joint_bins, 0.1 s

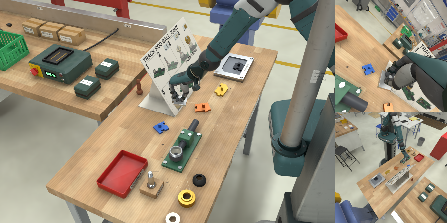R joints -66 38 112 -8 -4, 282 519 161, 4 0 -100, 37 93 2, 4, tips 15 36 124, 24 52 125, 6 58 125. Torso joints 778. Base. Camera -678 383 961, 73 14 -67, 15 -99 -4

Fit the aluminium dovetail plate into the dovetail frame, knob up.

128 128 128 128 128 0 128 128 128 128 128 128 128 128 128 128 128 128 117
